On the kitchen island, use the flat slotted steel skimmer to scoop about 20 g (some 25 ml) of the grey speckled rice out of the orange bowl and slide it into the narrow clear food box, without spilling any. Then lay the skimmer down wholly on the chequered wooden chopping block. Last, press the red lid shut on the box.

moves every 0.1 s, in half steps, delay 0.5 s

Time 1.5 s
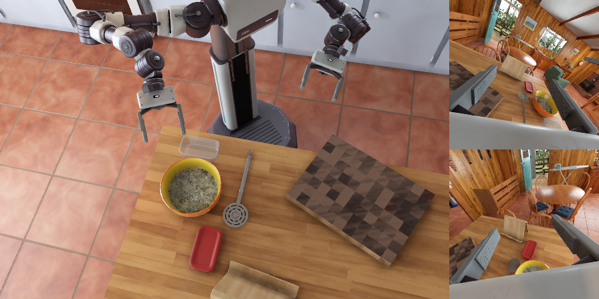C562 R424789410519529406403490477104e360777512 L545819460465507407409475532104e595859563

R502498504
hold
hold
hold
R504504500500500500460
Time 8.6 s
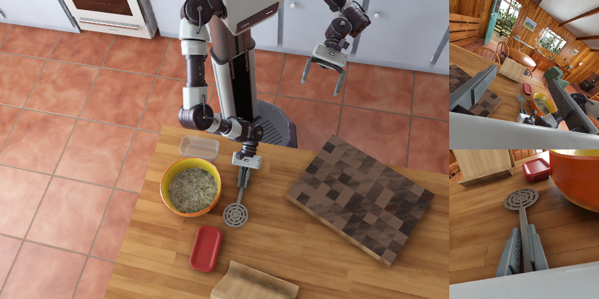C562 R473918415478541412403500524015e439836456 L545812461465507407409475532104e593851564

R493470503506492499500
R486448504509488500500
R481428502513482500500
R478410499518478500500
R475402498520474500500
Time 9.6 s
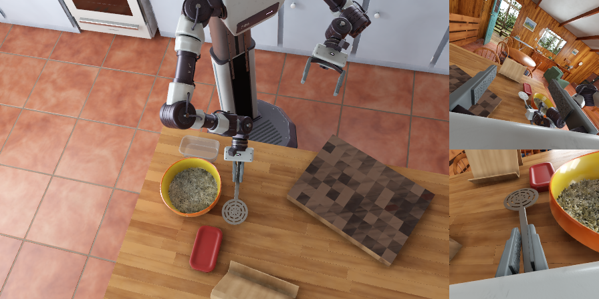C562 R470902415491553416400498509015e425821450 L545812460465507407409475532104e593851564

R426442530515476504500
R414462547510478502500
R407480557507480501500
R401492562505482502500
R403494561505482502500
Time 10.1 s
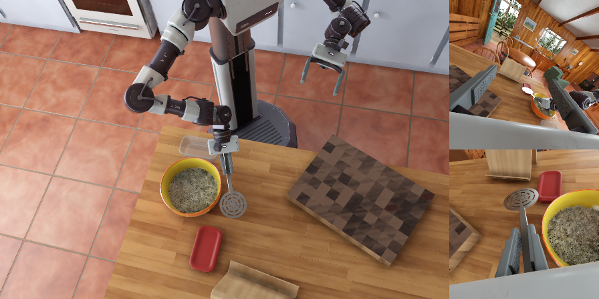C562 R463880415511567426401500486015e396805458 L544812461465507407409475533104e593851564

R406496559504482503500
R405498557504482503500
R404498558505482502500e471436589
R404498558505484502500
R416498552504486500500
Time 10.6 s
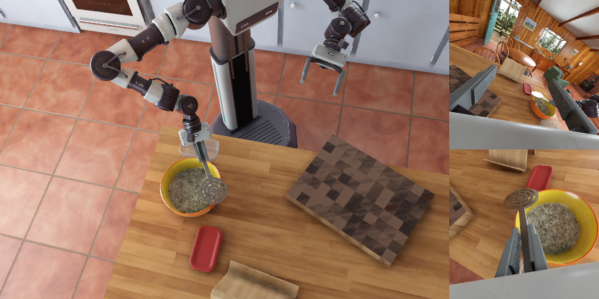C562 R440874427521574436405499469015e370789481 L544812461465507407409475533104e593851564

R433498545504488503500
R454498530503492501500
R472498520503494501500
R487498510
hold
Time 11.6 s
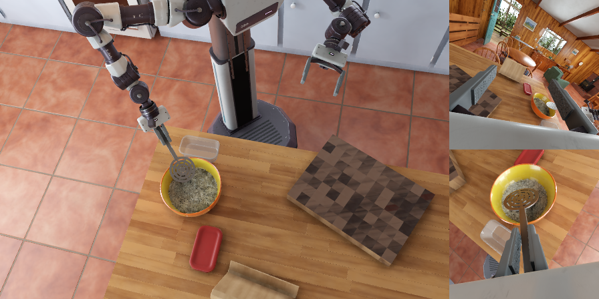C562 R408874446532578446414500449015e360765511 L545812460465507407409475532104e594851564

hold
hold
R502498504
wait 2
R501500502501500502500
R501506502506500504500
R502514499512500507500
R502520499518500511500
R503526496525500515500
R504530494525500515500
R504534489516502510500
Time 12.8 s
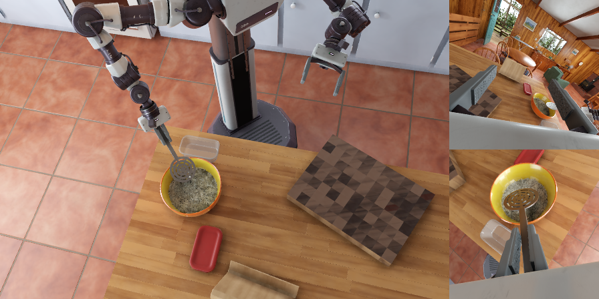C562 R408874446531579447414500449015e360765510 L545812460465507407409475532104e594851564

R507536490
R507536492498500501500
R506534493495500498500
R507532490491500495500
R508530489491500495500
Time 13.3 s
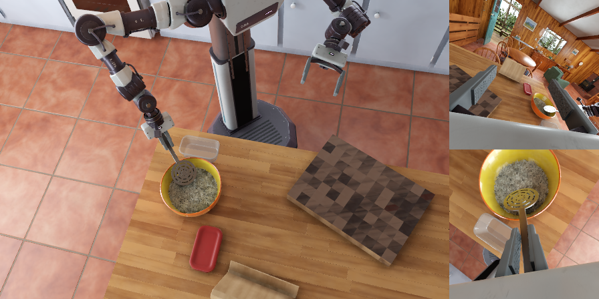C562 R409881444523590462414500449015e362767501 L545812460465507407409475532104e594851564

R512528488491500495500
R513524485490500493500
R513520481489500494500
R513516481488500493500
R514514478488500493500
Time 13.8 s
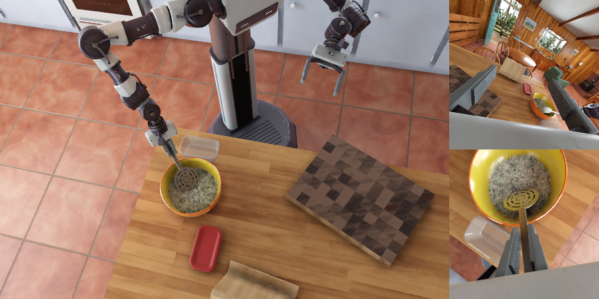C562 R410890441524588459414500449015e364774494 L545812461465507407409475532104e594851564

R516512477488500493500
R518510476489500494500
R518508476489500494500
R516508477488500493500
R515506480488500493500
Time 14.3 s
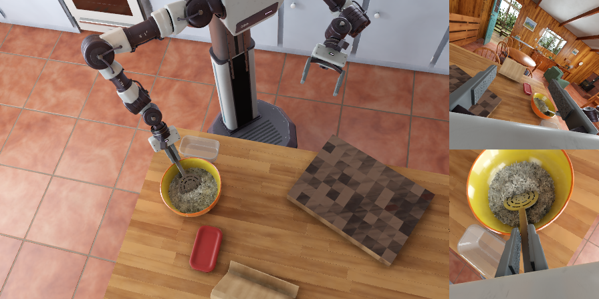C562 R413896437528583452414500449015e365781490 L545812460465507407409475532104e594851564

R512500483482500491500
R509496487480500490500
R506492493479500488500
R504488498476500487500
R502486504476500487500
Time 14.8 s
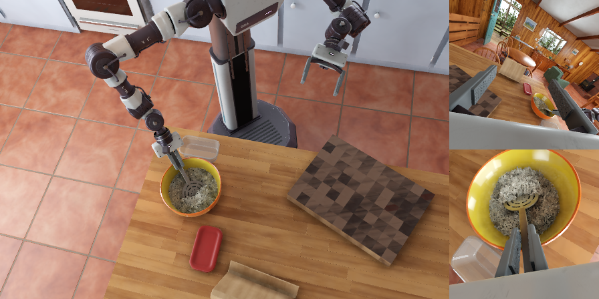C562 R416899431533577445414500449015e367787485 L545812460465507407409475532104e594851564

R501486506476500487500
R497482508479500488500
R494482511480500490500
R493480514482500489500
R492480517484500490500
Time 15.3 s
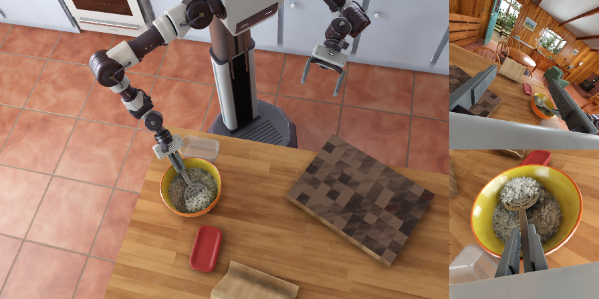C562 R418898428539563433414500449015e370794482 L545812460465507407409475532104e594851564

R492482517487500491500
R495486513489502494500
hold
hold
R501496502
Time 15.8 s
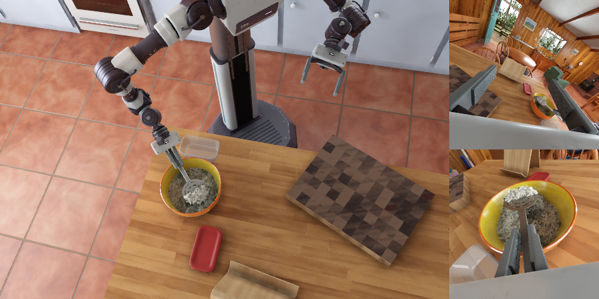C562 R417894430545547424414500449015e372802481 L545812460465507407409475532104e594851564

hold
hold
hold
hold
hold
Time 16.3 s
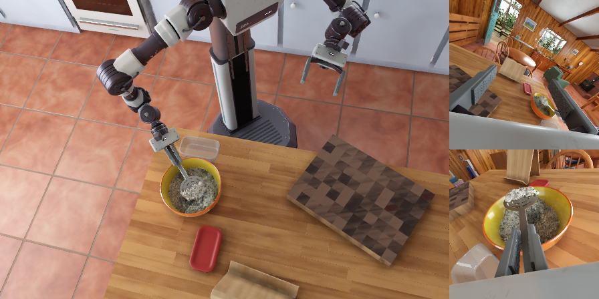C562 R416892432546541421414500450015e373806482 L545812460465507407409475532104e594851564

hold
hold
R502498508
R501498513
R503498521
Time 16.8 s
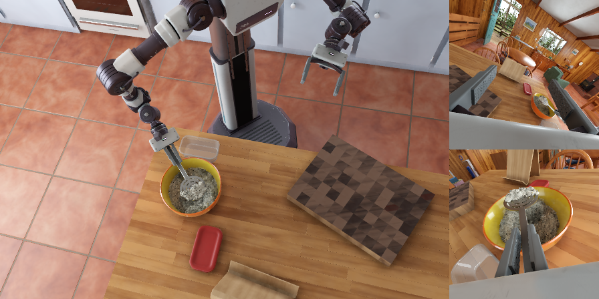C562 R416892432546541421414500450015e372806482 L545812460465507407409475532104e594851564

R502498528499502498500
R504498538e495512513
R504498547498504501500e493516519
R505498553498504501500e494520520
R506500555497504499500e492522526
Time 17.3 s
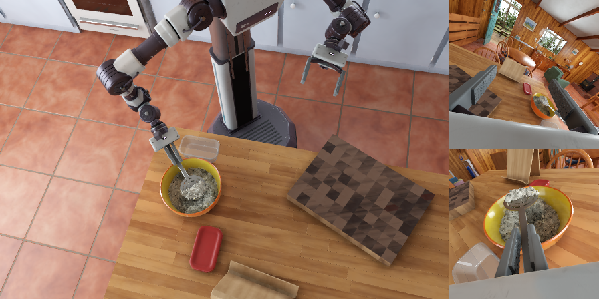C562 R416892433546541421414500450015e372806482 L545812460465507407409475532104e594851564

R508500556499504498500e487522537
R507500557499506498500e481520549
R507500557e481518553
R505500557497504499500e482518555
R504498556497504499500e484518556
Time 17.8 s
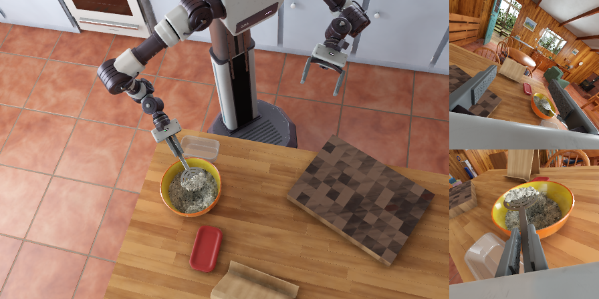C562 R417892443544541420412500452015e371809485 L545812460465507407409475532104e594851564

R506500555497506499500e486518555
R506500555e489518556
R507500557497504499500e490518558
R505500557498504501500e491516557
R507498557498506501500e492516559
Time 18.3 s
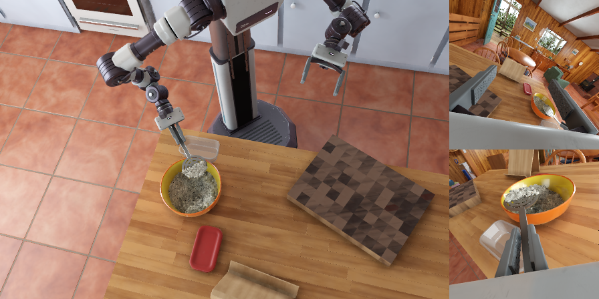C562 R418893456541540418410500456015e367814496 L545812460465507407409475532104e593851564

R507498557499506498500e495514560
R506500555499504498500e497512563
R505500553499504498500e497508563
R504500551497504499500e498508563
R505498544497504499500e500506553
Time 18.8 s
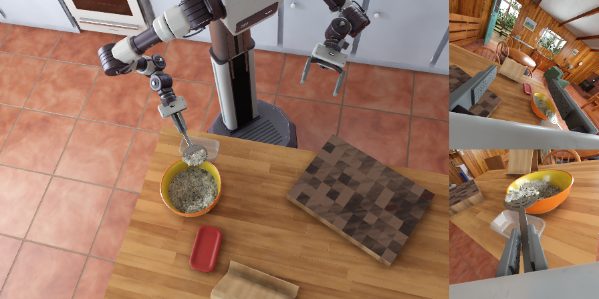C562 R419894470537539416409499459015e365819511 L545812460465507407409475532104e593851564

R505500535e502504543
R504500522500502500500e501500530
R501500517e500498524
hold
hold
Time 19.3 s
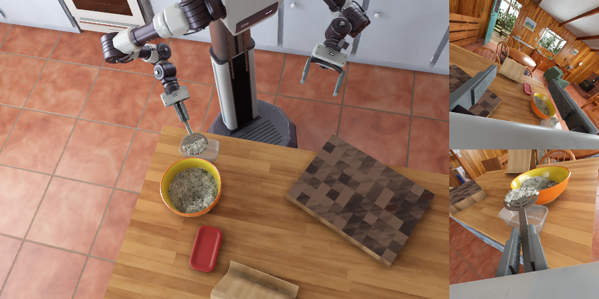C562 R420894482534538414407500463015e364821526 L545812460465507407409475532104e593851564

hold
hold
hold
R501498502500500500500
R501500502502500499500e496492506
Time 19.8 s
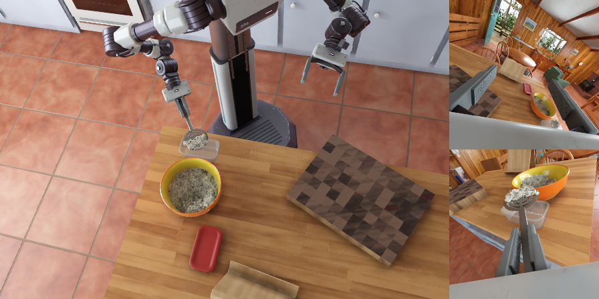C562 R421894487533538414407500464015e364821534 L545812460465507407409475532104e593851564

R502502504505500497500
R500504504510500498500
R499506503512500497500
R501508502514500496500
R503510501518500496500
R501510502518500496500
R500508500518500496500
R500506500517500494500
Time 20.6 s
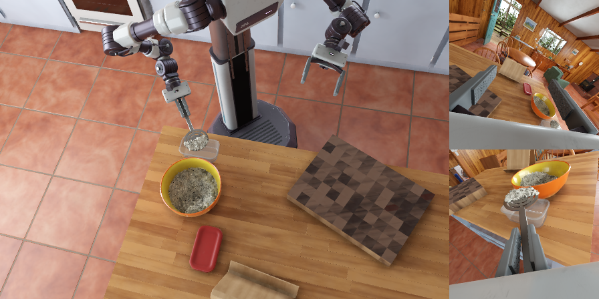C562 R421895487533542415407502464015e363820533 L545812460465507407409475532104e593851564

R499500498517500494500
R499496498517500494500
R501492497518500496500e499472436
R501490497520500495500e504470428
R500490496520500495500e506468424
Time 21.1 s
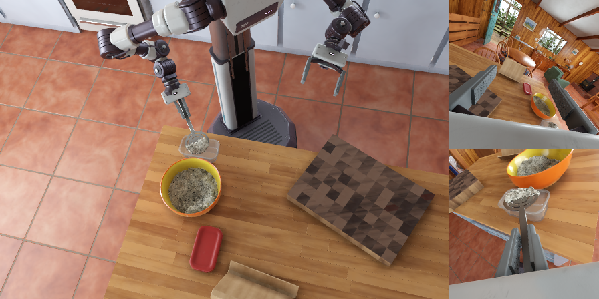C562 R421898486535553422407511465015e361816526 L545812460465507407409475532104e593851564

R497488495520500495500e509464430
R499484494522500494500e514458425
R497482495523498493500e519446414
R498478490525498493500e527436408
R496474486530498493500e534424407
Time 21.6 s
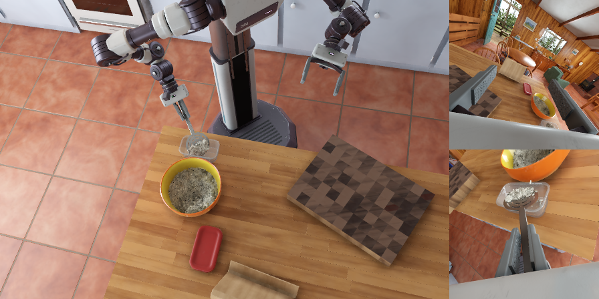C562 R421897485537563432407521468015e361809512 L545812460465507407409475532104e593851564

R497474484532500492500
R497474484532500492500
R497472484532500492500
R494472483530498493500
R494476483529498495500
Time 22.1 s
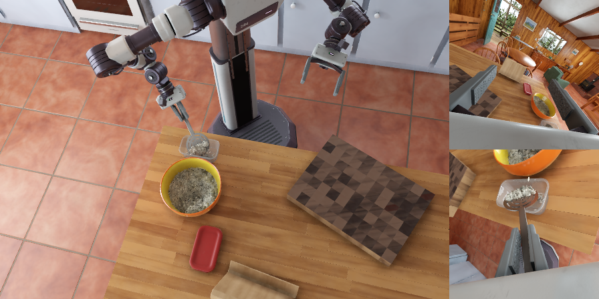C562 R420894483541574447409532473015e365797492 L545812460465507407409475532104e593851564

R495480485528500494500
R496482486523500493500
R497484488520500495500
R497488493514500498500
R497490495513500499500
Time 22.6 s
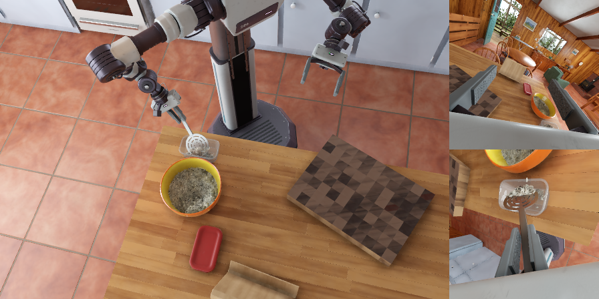C562 R419888478547583469412544483015e376776473 L545812460465507407409475532104e594851564

R498492496508500498500
R501494497505500497500
hold
hold
hold
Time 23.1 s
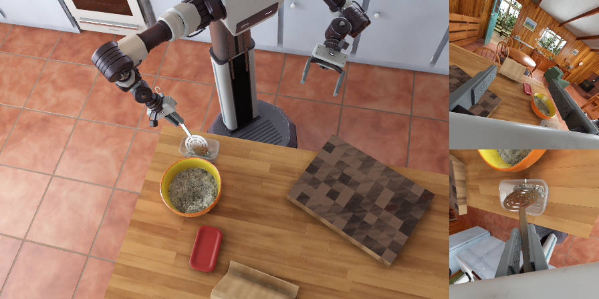C562 R418884474550585486414550492015e386765466 L545812460465507407409475532104e594851564

hold
hold
hold
hold
R499490503e508496494
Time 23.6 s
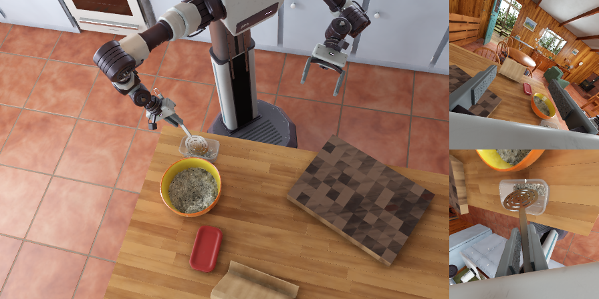C562 R418883473551585490414551495015e388763465 L545812460465507407409475532104e594851564

R497482504e514490491
R497468504
R497458504497500499500
R496448500
R493448494497500499500
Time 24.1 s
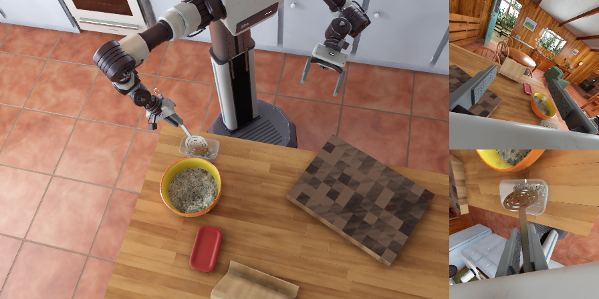C562 R418883473551585489414551495015e388763465 L545812460465507407409475532104e594851564

R490462483
R486482471
R487498467
R487506468
R493514481e497514495
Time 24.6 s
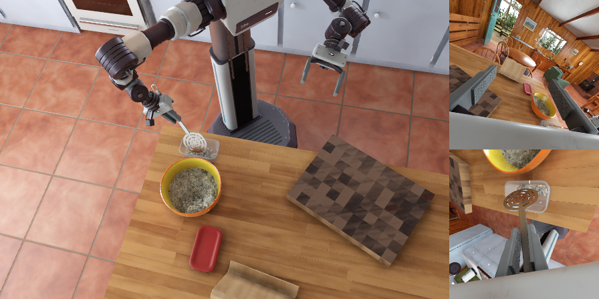C562 R417875473552585488414551494015e392757463 L545812460465507407409475532104e593851564

R497516495e496518495
R501514506
R503508512
R505502515
R504498518
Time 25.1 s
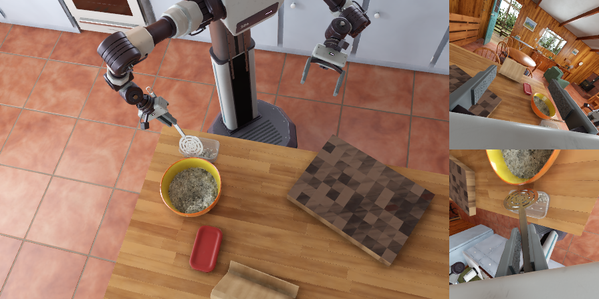C562 R414871466552585488415552494015e395753463 L545812460465507407409475532104e593851564

R504494518
R504492518
R504492518
R507488519
R510482522496500500500
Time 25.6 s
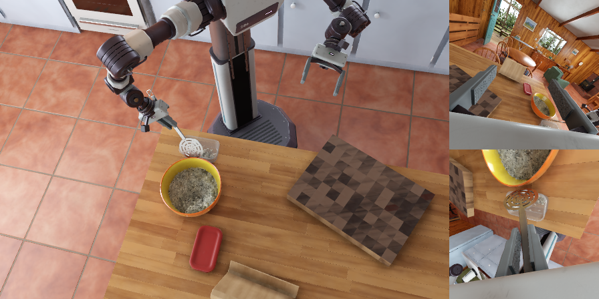C562 R414875466552585488414551494015e393756463 L545812460465507407409475532104e594851564

R513476523494500501500
R512478521
R508484516496500502500
hold
hold
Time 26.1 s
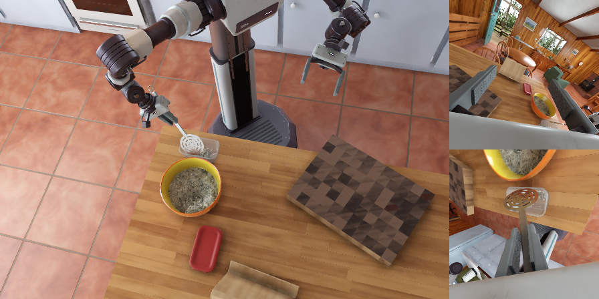C562 R415874470552585488414551494015e393755463 L545812460465507407409475532104e593851564

R502496504
R502496504
hold
R504498500497500499500
R508498498496498500500
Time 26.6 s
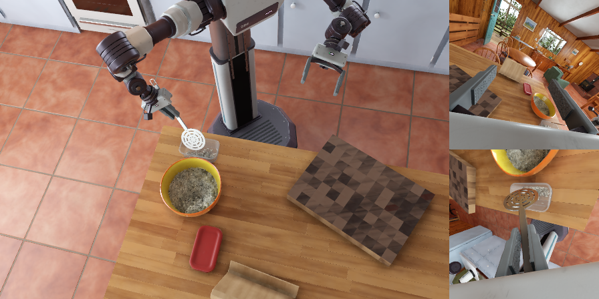C562 R417870474551585485414550492015e394753464 L545812460465507407409475532104e593851564

R518498492489494501500
R530500484481490502500e500506496
R541500474473488504500
R549502468469486504500
R553502462465484505500
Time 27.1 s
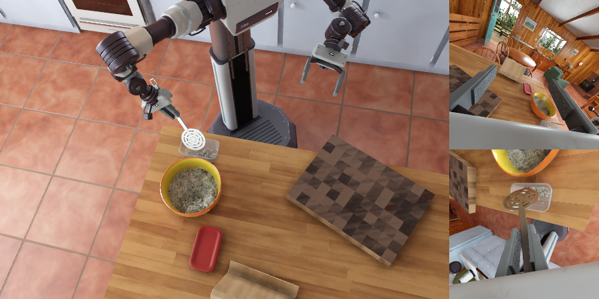C562 R417869473551585485414550492015e394753464 L545812460465507407409475532104e593851564

R556502459463482506500
R556502459463482506500
R555502457464482504500e473540508
R554502455464482504500
R553504453462482504500
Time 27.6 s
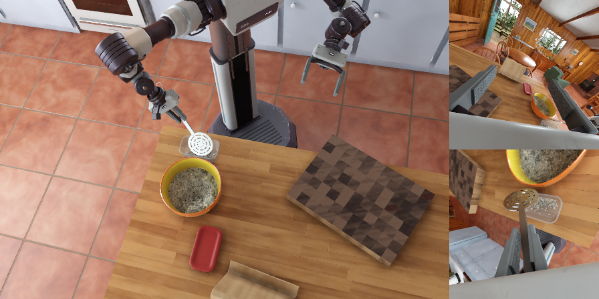C562 R425870468551582475414546477015e392755464 L545812460465507407409475532104e593851564

R558504453462482504500
R563504451464482504500
R572506451464482504500
R585506449467484505500
R595506453472486502500
